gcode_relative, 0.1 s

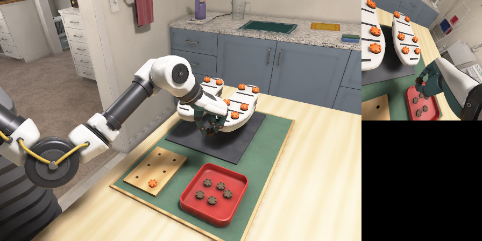R 522 -438 1010, 0 1 -100, 89 -45 0, 9, tips 16 30 124, 15 63 125, 7 45 63, -10 43 56, -22 42 51. Base. Camera 66 -824 1445, 55 62 -56, 73 -69 -4

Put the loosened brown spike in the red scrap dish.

G91 G1 X-4.2 Y-9.8 Z-8.8 A0.2 B-0.3 C-7.2 S0.0
